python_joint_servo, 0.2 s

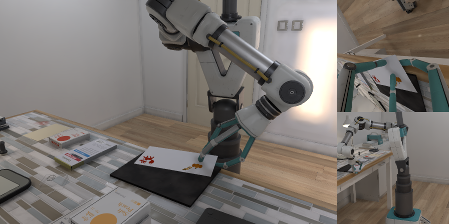R joints 114 -20 -122 80 -72 99 -130, 411 70 811, 11 -66 -75, 79 51 -33, 36, tips 0 -24 200, 21 12 200, -21 12 200. Torso joints 245. Base. Camera 1022 288 1168, -83 -46 -32, -48 88 -2
arm.servo_j([1.997, -0.352, -2.131, 1.399, -1.257, 1.721, -2.260])
arm.gripper.move(0.036)
arm.move_thumb(0.000, -0.024, 0.200)
arm.move_index(0.021, 0.012, 0.200)
arm.move_middle(-0.021, 0.012, 0.200)
torso.move(0.245)
base.move(0.000, 0.000, 0.000)

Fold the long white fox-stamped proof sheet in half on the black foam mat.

arm.servo_j([2.003, -0.331, -2.132, 1.424, -1.262, 1.717, -2.257])
